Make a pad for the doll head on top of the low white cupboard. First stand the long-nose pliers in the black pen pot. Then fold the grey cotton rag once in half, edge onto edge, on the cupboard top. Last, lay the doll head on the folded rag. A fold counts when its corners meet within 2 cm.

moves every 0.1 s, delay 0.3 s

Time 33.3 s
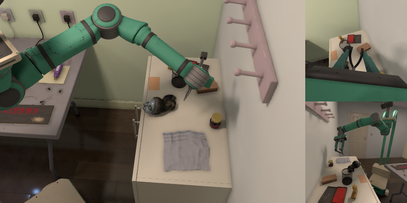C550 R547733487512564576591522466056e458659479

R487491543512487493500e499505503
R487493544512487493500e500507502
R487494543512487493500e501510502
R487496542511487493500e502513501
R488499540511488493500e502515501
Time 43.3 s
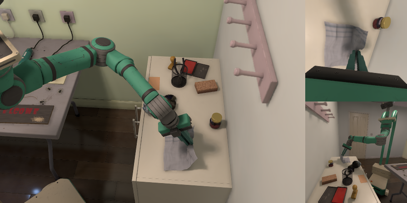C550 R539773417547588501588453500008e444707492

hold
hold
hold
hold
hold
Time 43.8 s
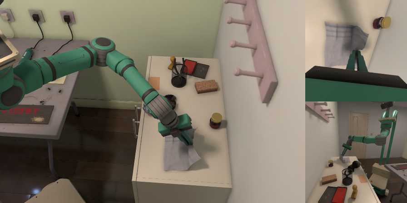C550 R539773417547588501588453500008e444707492

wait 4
R497501500500501497500
R493502500500501493500
R488503499500501489500
R484504498499502485500e470530513
R481505498499502483500e460546511
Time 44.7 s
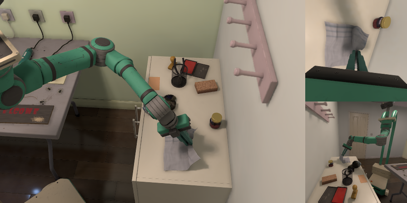C550 R538773417549587500587451499008e444708492

R480506498500502482500e453557505
R480508498500501483500e448560499
R480510500499500484500e444560493
R482513501499500486500e444555488
R484514500500500489500e448548484
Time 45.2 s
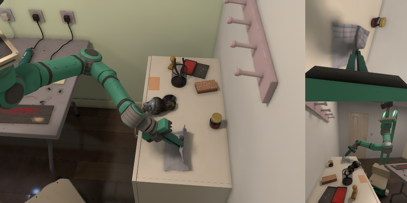C550 R527777416574567498567426498008e420733498

R485515500500500492500e453540482
R487515500500500494500e458533482
R490512500500500496500e469524485
R494507500e481515489
R498503501e492507494
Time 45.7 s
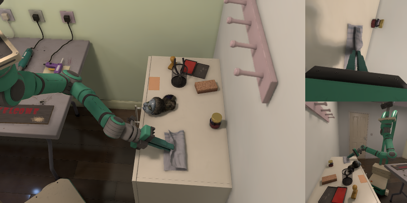C550 R518784416585552497552414498008e393758490

Re498502498
R500501500500500500500
hold
R500500500
hold
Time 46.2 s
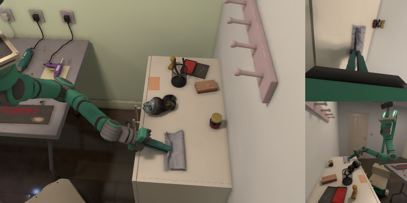C550 R517786416586550497550414498008e387762486

hold
R498499500
R496498500500500500520
R496496501
R497497501
R499497500
hold
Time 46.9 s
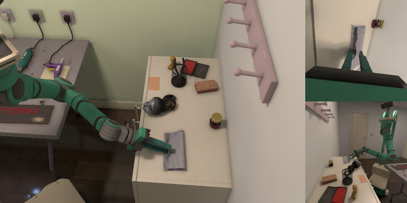C550 R516785416587550497550413498027e387762487

hold
hold
R493496501e497497504
R486490502500500500506e494494508
R484484505502503503500e499483518
R487480507504507506511e509470528
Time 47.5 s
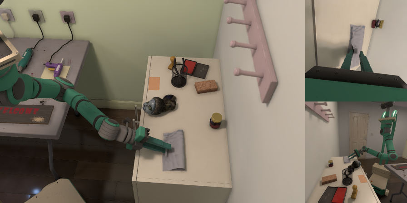C550 R514784416586550497550414498028e386761488

R492477511506510508500e519457535
R497476512507512510509e525446537
R499475513508513511500e528439536
R499476514508513511509e525434533
R498478515508513511500e520433528
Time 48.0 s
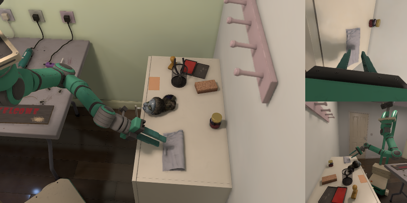C550 R508773421579560490558420484052e392743502

R498481516507513511509e516433523
R498484518507513511500
R498487520507513511508
R498491523507513511500
R497494524508513511509
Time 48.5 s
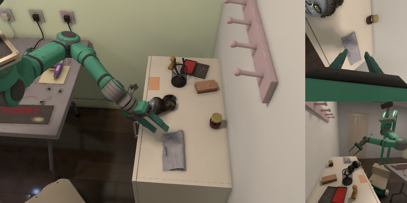C550 R507762429562577483566437458070e402708516

R498497526508513511500e506453502
R498500528507512511509e506460500
R498503530507512511500e506470499
R498505530508513511509e507478497
R498505531508513511500e509482496
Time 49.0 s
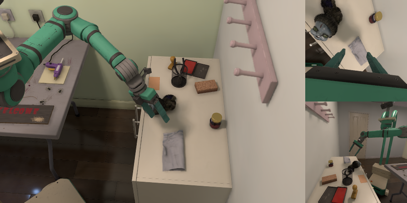C550 R506759443541589483563458435096e405682519

R497505532508513511509e510485495
R497506532508513511500e512488495
R498506532508512510508e514489494
R498505532508512510500
R498504530507512510505
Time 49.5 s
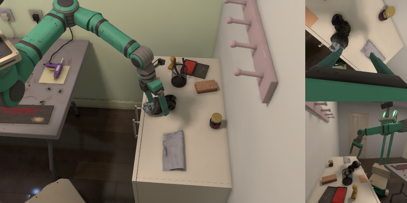C550 R505762460519598489551481416114e410673517

R499503524506509508500
R499502518505507506500
R499501512504504504500
R500501507502502502500
R500501503501501501500
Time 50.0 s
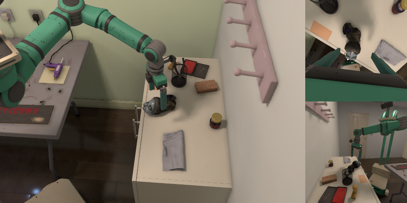C550 R504764474502600498536498407127e417670514

hold
hold
R499508499
R497518499500500500496e501507500
R496527499e501512501
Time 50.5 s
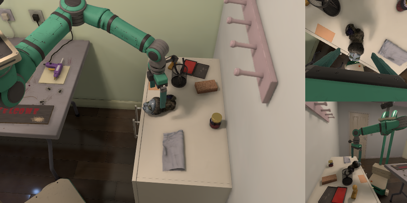C550 R504764476500600500534500406127e418670513

R497532500500500500489e502518501
R499535500e503521500
R500534500500499500494e503520499
R500527500e502516499
R499520500
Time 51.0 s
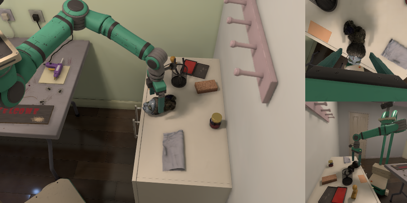C550 R503779476499600500534500406112e419677513

R500510500
hold
R500500500
R500500500500500499460
R500500500500500500460
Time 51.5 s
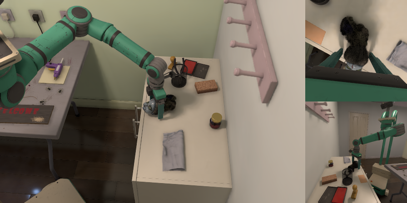C550 R503788476499600500534500406106e420683513

R500500500500500500460
R500500500500501500460
R500499500500500500490
R500495500500500500490
R500489500500500500490
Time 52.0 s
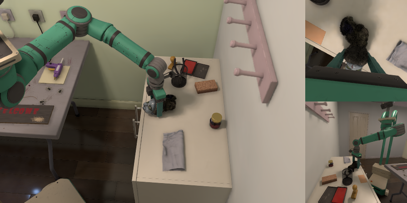C550 R503788476500600500534500406078e420683513

R500482500
R500478500e498485501
R500481500
R500487500
R500493500
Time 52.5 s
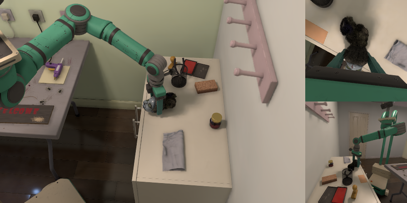C550 R503781475500600500534500406078e419679514

hold
hold
hold
R503500494500497500500
R505499486500494500500
R507499476500489500500
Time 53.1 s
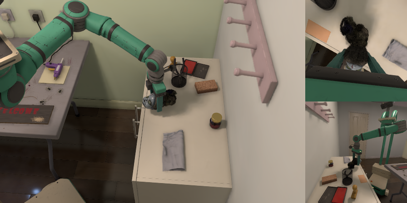C550 R502778475500600500534500406078e419677514

R509499468500485500500e520499489
R511500463500484500500e525498486
R512499461500483500500e526500484
R513499461500482499500e525502483
R513499461500482499500e525502482
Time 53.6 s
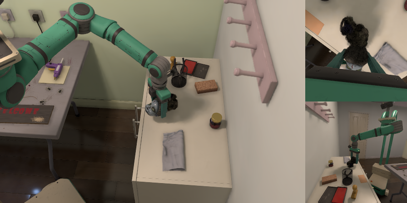C550 R507778462500600500554500416078e428677509

R512499461500482500500e525503481
R512499460500482500500e525503480
R512499460500482500500e525503479
R512499461499482499500e524503478
R512499461499482499500e524503477
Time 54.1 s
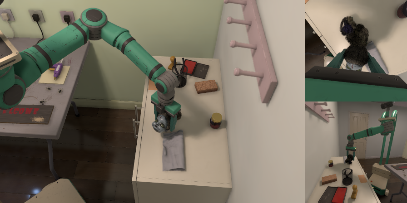C550 R513777440500600500579501439078e442678499

R512499461500482500500e524503475
R512500461500482500500e523504474
R511502465500483499500e520505476
R508507473500487499500e515507481
R505512482499492500500e510509486
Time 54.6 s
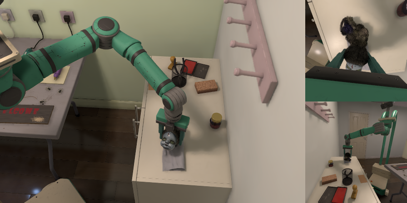C550 R520777419499600500595501469078e455680485

R503517490499496500500e506511491
R502519496e504511494
R500515498e502509497
R500509500500500500536
hold
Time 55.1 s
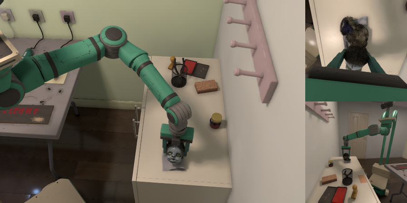C550 R523785410500600500599500483078e460685478

hold
hold
hold
hold
hold
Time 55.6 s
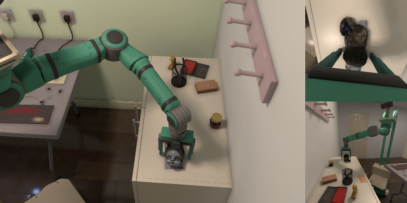C550 R523787410500600500599500483114e460687478

hold
hold
R500491500500500500503
R500480500500500500507
R500466501
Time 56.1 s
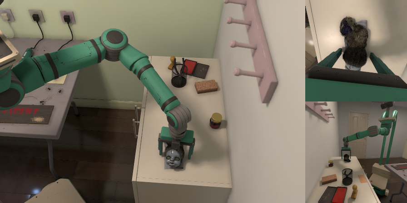C550 R523787410500600500599500483114e460687478

R500456500501500500505e498472503
R500452500e498469502
R500454499500500500500e497472502
R500465500e497480502
R500476500e498487500
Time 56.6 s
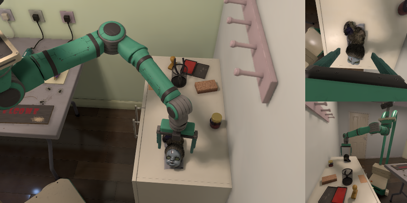C550 R523768410500600500599500483126e459676480

R500489501
R500496500
hold
hold
hold
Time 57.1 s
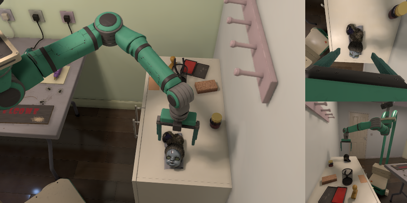C550 R523757410500600500599500483126e458669480

hold
hold
hold
hold
hold
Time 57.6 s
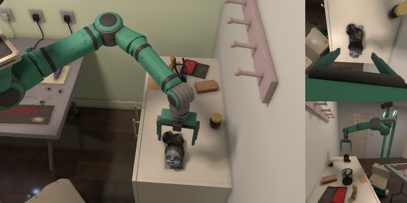C550 R523757410500600500599500483126e458670480

hold
hold
hold
hold
hold
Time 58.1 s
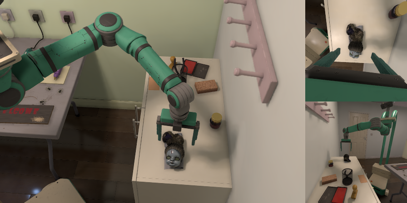C550 R523757410500600500599500483126e458670480

done
